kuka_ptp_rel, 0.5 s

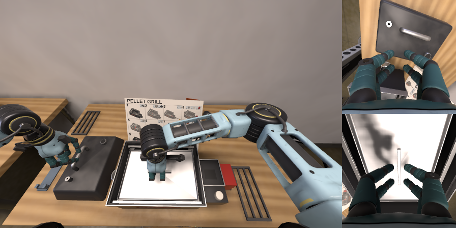R joints 80 10 -94 114 -102 89 106, 292 50 172, 2 1 -100, -100 2 -2, 19, tips 19 -18 131, 19 18 131, -19 18 131, -19 -18 131. L joints 101 102 -103 130 -93 89 43, 324 392 216, 0 0 -100, 97 25 0, 19, tips 19 18 131, 19 -17 131, -19 -18 131, -19 18 131. Torso joints 725. Base. Head 0 47. Camera 132 2 665, 68 0 -73, 0 -100 0

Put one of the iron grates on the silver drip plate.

R: PTP_REL {A1 1.38, A2 -0.12, A3 2.19, A4 0.39, A5 2.25, A6 1.67, A7 0.25}
R: GRIP(19.6)
L: PTP_REL {A1 -0.10, A2 0.08, A3 0.16, A4 0.32, A5 -0.31, A6 0.03, A7 0.21}
L: GRIP(19.2)
